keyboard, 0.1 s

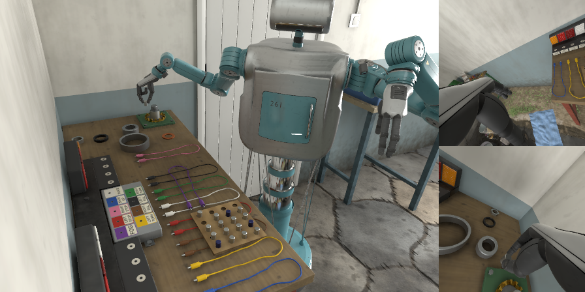R -343 575 1473, -3 100 -9, -100 -3 -1, 3, tips 15 34 124, 16 60 125, 7 45 63. L 413 363 705, 0 100 0, 30 0 95, 96, tips 15 12 123, 21 -106 124, 4 -106 125. Base. Camera 1578, 1 49 87, 100 -3 0

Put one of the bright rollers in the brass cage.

R> a1 f2 w23 e3 x3
